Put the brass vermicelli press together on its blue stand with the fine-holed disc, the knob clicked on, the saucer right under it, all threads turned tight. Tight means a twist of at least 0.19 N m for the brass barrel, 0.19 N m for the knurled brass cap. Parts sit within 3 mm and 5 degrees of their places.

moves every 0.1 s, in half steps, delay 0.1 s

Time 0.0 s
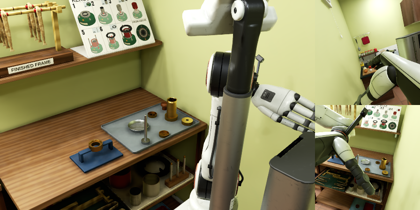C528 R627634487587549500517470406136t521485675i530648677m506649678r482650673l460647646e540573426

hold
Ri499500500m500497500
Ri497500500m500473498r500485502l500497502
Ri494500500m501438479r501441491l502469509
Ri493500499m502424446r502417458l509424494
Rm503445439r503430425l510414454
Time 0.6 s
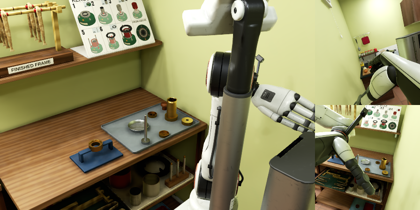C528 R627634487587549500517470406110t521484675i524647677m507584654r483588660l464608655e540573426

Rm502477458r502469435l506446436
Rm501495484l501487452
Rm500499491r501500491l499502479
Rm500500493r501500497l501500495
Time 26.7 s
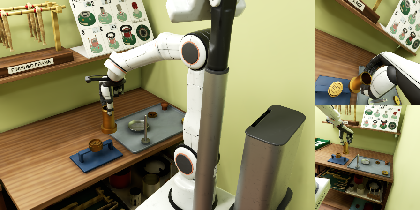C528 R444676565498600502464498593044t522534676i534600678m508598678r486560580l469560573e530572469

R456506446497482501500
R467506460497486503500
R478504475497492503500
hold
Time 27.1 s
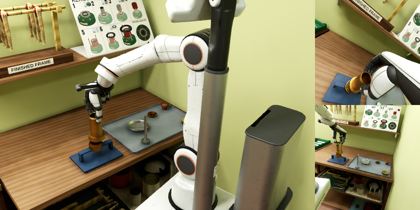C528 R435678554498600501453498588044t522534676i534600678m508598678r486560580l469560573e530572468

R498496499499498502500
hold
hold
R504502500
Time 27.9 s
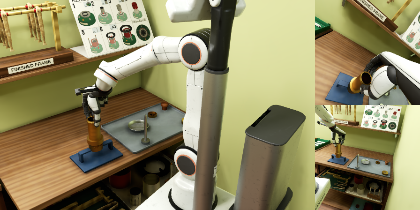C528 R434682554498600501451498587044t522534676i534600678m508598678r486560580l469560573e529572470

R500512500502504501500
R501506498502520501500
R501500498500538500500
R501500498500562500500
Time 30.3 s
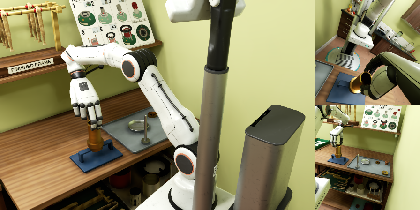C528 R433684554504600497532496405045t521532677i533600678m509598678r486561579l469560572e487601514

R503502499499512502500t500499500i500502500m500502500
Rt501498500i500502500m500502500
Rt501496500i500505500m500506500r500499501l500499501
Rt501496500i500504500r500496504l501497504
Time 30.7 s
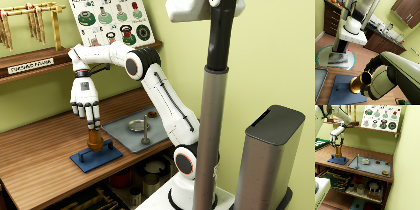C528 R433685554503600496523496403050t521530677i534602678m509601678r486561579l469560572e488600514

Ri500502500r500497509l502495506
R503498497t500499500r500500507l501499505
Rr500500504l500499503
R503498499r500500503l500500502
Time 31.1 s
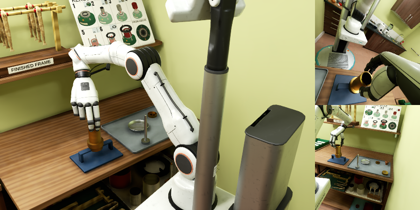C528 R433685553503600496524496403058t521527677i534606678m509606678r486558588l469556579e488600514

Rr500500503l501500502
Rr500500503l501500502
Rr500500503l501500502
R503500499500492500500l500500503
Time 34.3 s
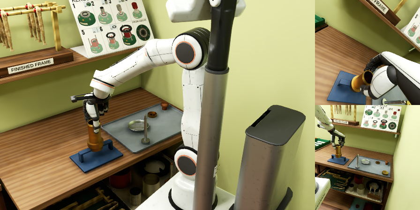C528 R434688553500600500463500593047t521534677i534602678m509602678r486557593l470556584e524573473

R501500498500570500500r500500496l501501496
R500500500500584500500t502520496i499489498m500488497r500500496l501501496
R500500500501588498500r500501496
R500500500499588497500r500501496l500501497
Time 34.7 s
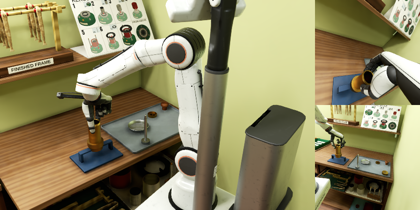C528 R434688553500600501515499599044t521535676i534600678m509601678r486557587l470557578e512575477

R501500498499590497500t502520495r500501496l500501497
R501500498499588497500
R501500498498588499500r499501496l500501497
R503500499496588498500
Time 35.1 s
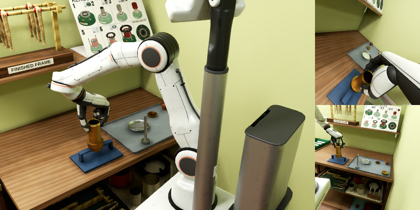C528 R434688553501600502573498568044t522535676i535600678m509601678r486558583l470558575e494583486

R503500499496586498500
R503502499498588499500r500502499l500501499
R503502499498586499500
R503500499497586501500
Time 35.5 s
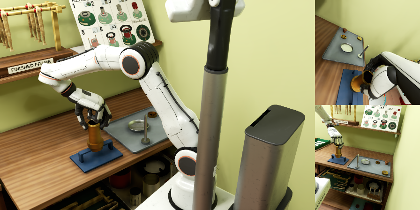C528 R433687554502600501600498507044t522535677i535600678m509601678r486559580l469559573e483594497

R503502497497586501500r499502499
R503502497497586501500
R503500497497586501500
R503500497497588501500
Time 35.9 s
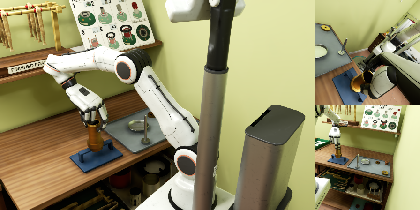C528 R433687554503600499584497445044t523535677i535600678m509600678r485561579l469560572e481601508

R503500497497588503500
R503500497498578504500t500512498i499495499m500495499
R503500497498562504500t500501500i500499500m500499500
R502500496498540504500t500499500i500501500m500501500
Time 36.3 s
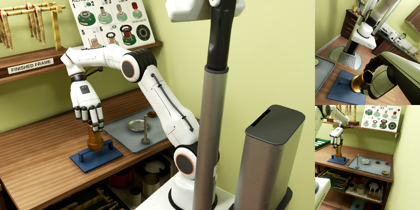C528 R433687554502600498536497407045t523534677i535600678m509600678r485561579l469560572e487600513

Rt500499500i500502500m500502500
R503500497499502502500t500499500i500503500m500503500
Rt500499500i500503500m500503500
Rt500496500i500504500m500504500r500499502l500499502
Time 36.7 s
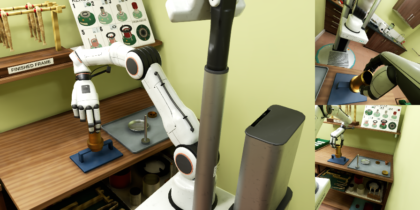C528 R433688553501600497524497403051t523530677i535602678m509603678r485561579l469560572e488599514

Rt499496500i499503500r500497509l501497507
Rr500498506l501498505
R502500501t499499500r501496506l501498507
Rr501498505l500500504
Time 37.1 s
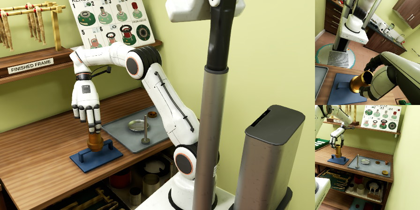C528 R433688553501600497525497403058t522526677i534606678m509606678r485558586l469557578e488599514

Rt500501500l500500502
Rr500500503l501500502
Rr499500502
Rr499501502
R503498499500484500500r500501502l500499502
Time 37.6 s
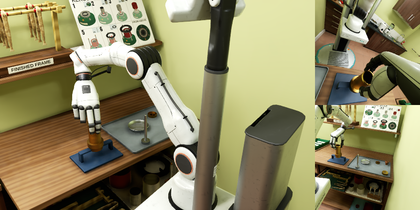C528 R433688553501600497525497403057t522527677i534606678m509606678r486556592l470556583e488600514

R501498498500464500500
R499498497500440500500
R499498497503422499500
R497498497503414499500l501500500
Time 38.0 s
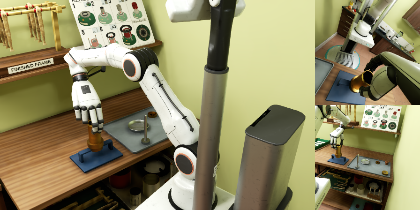C528 R433688554501600497555497416057t522527677i534606678m509606678r486557594l469556585e483601511

R497496497501412498500
R499498497502412496500
R502498496502410496500
R502498496501410498500
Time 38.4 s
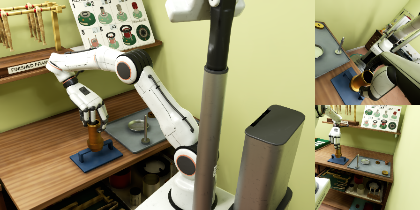C528 R433688554502600498595498468057t522527677i534606678m509606678r486557594l470556584e481597502

R502496496503414499500
R502498496503412499500
R502498496503412499500
R503496499503412499500
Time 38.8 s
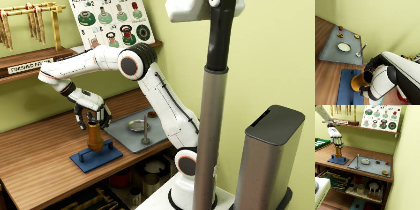C528 R433688553502600500594498534057t522527677i534606678m509606678r486557594l470556584e489587490

R503496499500412500500
R503496497500414500500
R503496497502412501500
R503496497502412501500
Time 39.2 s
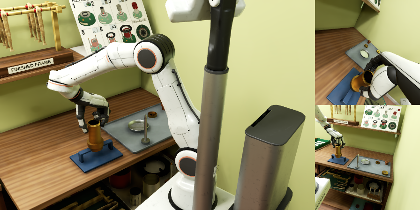C528 R434688553503600500554498584057t522527677i534606678m509606678r486557594l470556584e504578481

R505498498501412503500
R504498500501414503500
R504496500501416503500t500503500i500497500m500497500
R503496499501428503500t500506500i500494500m500494500
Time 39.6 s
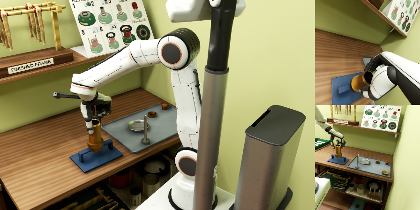C528 R434688553502600501490499600057t522527677i534606678m509606678r486557594l470556584e520573474

R503496499501448503500i500494500
R503496499501472503500t499505500i500494500m500499500
Rt499501499i500499499m500498499
R503498499t500508498i499496499m500495498r500500499l500500499
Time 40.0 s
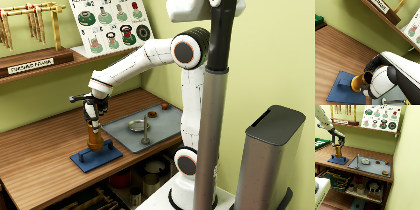C528 R434688553501600501459499591048t522532677i534600679m509602679r486557594l470556584e524573472

R503498499499502502500t501516496i499492498m499490497r500500496l500500496
R503498499499516502500t501522495i498489498m499488496l501500496
R502498501500536500500r500500496l501501496
R500498500501560498500r500500496l501501496
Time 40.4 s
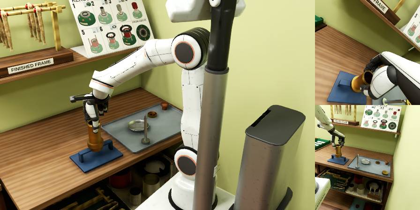C528 R434688553500600501467499594045t522535676i534600678m509601678r486557590l470556581e523573473

R501498498500578500500r500500496
R501498498500586500500i499489498r500501496l500501497
R503498499499586497500t501519496r499501496l500501497
R501498498499586497500
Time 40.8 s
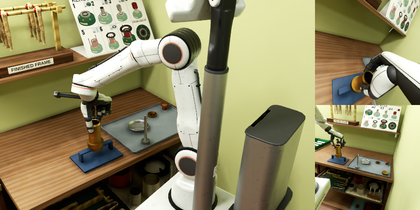C528 R434688553500600502525498597044t522535676i534600678m509601678r487557585l470557577e509576479

R501500498499588497500r499501496l500501497
R501500498499588497500
R503498499498586499500
R503500497496588498500t500519495r500502499l500501499
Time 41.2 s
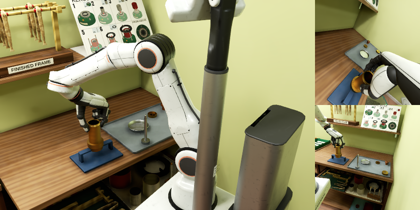C528 R433688554502600502579497561044t523535676i534600678m509601678r486558581l469559573e492584487

R503500497496586498500
R502500496497588501500
R502500496497588501500t499519495r500502499
R502500496496588500500
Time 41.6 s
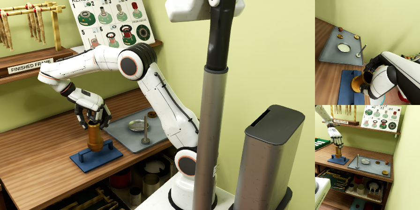C528 R433688554503600501600497499044t523535676i535600678m509601678r486560580l469560573e482595499

R502500496497586501500
R502500496497586503500
R502500496497588503500
R500500496497586503500
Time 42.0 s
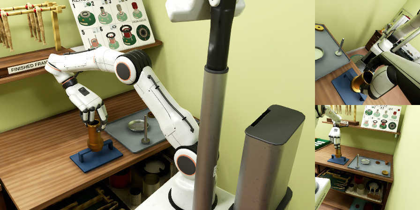C528 R433688554503600499578497437044t524535676i535599678m509601678r486561580l469560572e481602510

R500500496498584504500t498516497i498491498m500491498
R500500496498572504500t499506499i499497499m500497499
R500498496498552504500t500499500i500501500m500501500
R497498497498528506500i500502500m500502500
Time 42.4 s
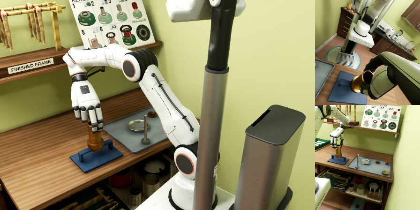C528 R434688554503600498528497404047t524533677i534600678m509601678r486561580l469560572e487601514

R499500497t499499500i500502500m500502500
Rt499499500i500502500m500503500
Rt499497500i500505500m500504500r500499501l500499501
R503498499t498496500m500503500r500496504l501497504
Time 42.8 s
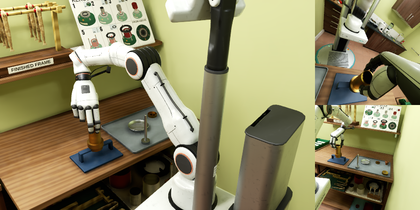C528 R433688553501600497523497403052t524530677i535603678m509604678r486561580l469560572e488600514

R503498499502498501500t497496500i499502500m500501500r500497509l502496506
R503498499502482501500t498498500r500500507l501498507
R503498499500464500500t499500500r500500504
R501500498501442498500r500500503l500500502
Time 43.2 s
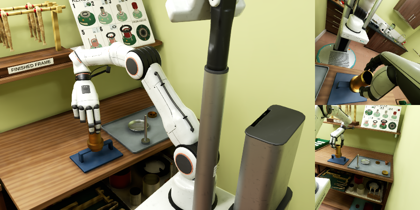C528 R433688553501600498532498405058t522527677i534606678m509606678r486558588l470556580e486600513

R501500498501422498500r500500503l500500502
R500498496501412498500r500500503l501500502
R501498498501412498500r499500503l501500503
R501498498501412498500
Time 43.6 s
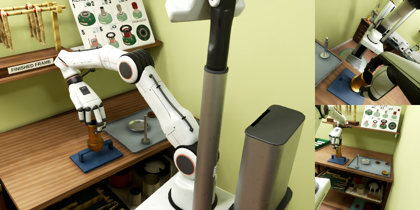C528 R433688553501600498579498439057t522527677i534606678m509606678r486558591l470556582e481600507

R501498498503412499500r500499502l500500502
R502498496503412499500
R502496496503414497500
R501496498503414497500
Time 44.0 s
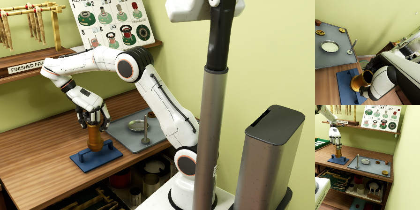C528 R433688553502600499600498501057t522527677i534606678m509606678r486557594l469556585e484592496

R503496499501412498500
R503498499500412500500
R503496499502410501500
R503496497502410501500
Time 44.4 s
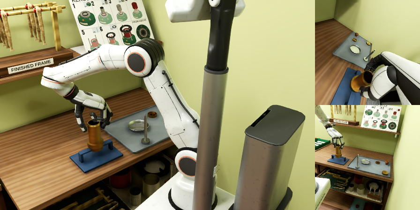C528 R434688553502600500578498562057t522527677i534606678m509606678r486557594l470556585e496582485

R503496497502412501500
R503496497502412501500
R503496497502412501500
R504496500501414503500
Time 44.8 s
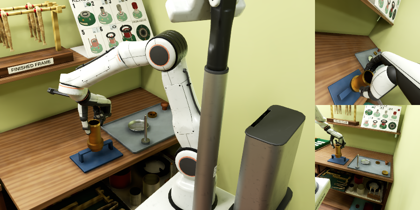C528 R434688553502600501522499597057t522527677i534606678m509606678r486557594l470556585e513575477

R504498500501414503500t500503500i500497500m500498500
R504496500501428503500t500506500i500494500m500495500
R503496499501448503500
R502496501501472503500t500505500i500499500m500499500
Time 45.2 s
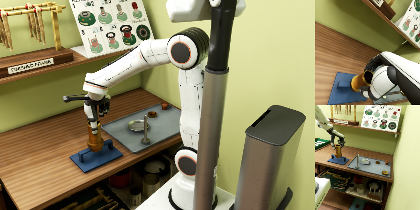C528 R434689553502600501466500594050t522531677i534602678m509603678r486557594l470556585e524573473

R503498499501490503500t500504500m500501500
Rt500502499i500497499m500498499
R502498501499502502500t500509498i499492499m500493499r500501497l501500497
R500498500499516502500t501516496i499488498m500489497r500500496
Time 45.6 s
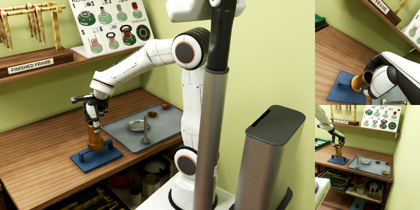C528 R434689553501600502458499591047t522534677i534602678m509603678r486557594l470556585e525573472

R500498500500536500500t501520496i499488498m500489497r500500496l501501496
R501498498500560500500t502521495i499488497m499489497r500500496l501501496
R501498498500578500500r500500496
R501498498500586500500t502520495r500500496l501501497
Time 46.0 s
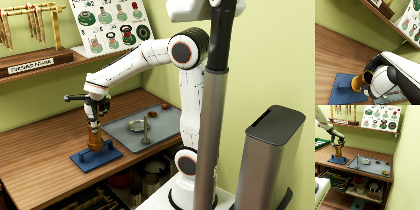C528 R434688553500600501491499600044t521535676i534600678m509601678r486557588l470557579e518574475

R501498498501588498500r500501496l500501497
R500498500499588497500
R500498500498588499500r499501496l500501497
R501498498498588499500
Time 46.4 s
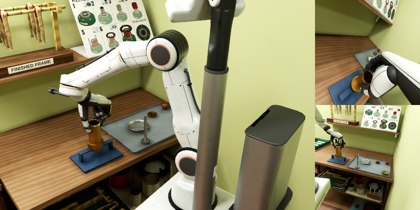C528 R434688553501600502554498584044t522535676i535600678m508601678r486558584l470558576e500580482

R501498498498586499500m500490497r499501497l500501497
R501498498498586499500
R503498499498588499500r500502498l500501498
R503498499498588499500
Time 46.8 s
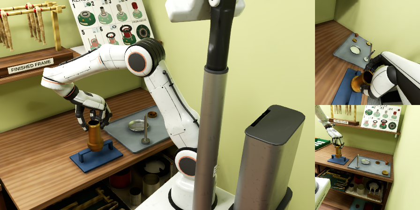C528 R433688554502600502595497532044t523535676i535600678m509601678r486559581l469559573e486590493

R503498499497586501500
R503498499497586501500
R503498497497586501500
R503498497497586501500
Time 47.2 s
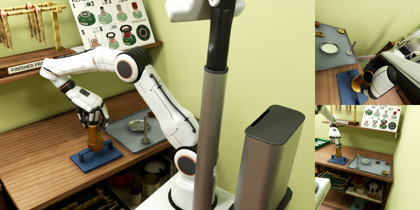C528 R433688554503600500594497467044t523535676i535600678m509600678r486560580l469560572e480599504

R502498496497586503500
R502498496498588504500
R502498496499586502500
R502498496499572502500
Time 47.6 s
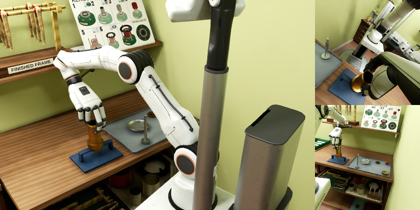C528 R433688554502600499555498416044t517534676i535599678m509599677r486560580l469560572e484602512

R505498498498552504500t509521496i497488498r499501499
R505496498498532504500t513521496
Rt514521496m500495499
R506498501
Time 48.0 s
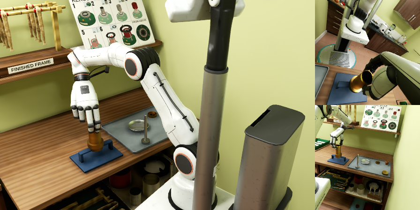C528 R433688553502600497525497403042t514534676i535599678m508596677r485561579l469560572e488600514

Rt514522495i497488497r500501500
R507498499502500501500t511518497i497490498m500496499
Rt504507499i499496499m500498499r500501500
Rt499500500i501500500m500501500r500499500
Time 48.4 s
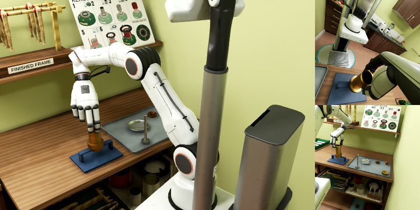C528 R433688553501600497525497403043t516534676i534599678m508596677r486561579l469560572e488600514

Rt500499500i501501500
Rt500499500i500502500m500502500
Rt501498500i500503500m500502500
Rt502496500i500505500m500505500r500500501l500499501
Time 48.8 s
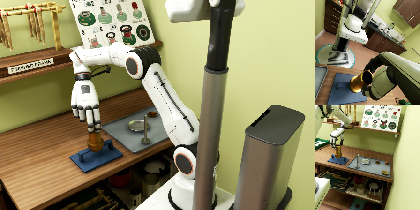C528 R433688553501600498524497403047t514531676i535601678m508599677r486560579l469560572e488599513

Rt505494500i499505500m500507500r500498506l501498505
Rt505496500r500498505l500498504
Rt504499500i499501499r500498509l501498508
Rl500499505
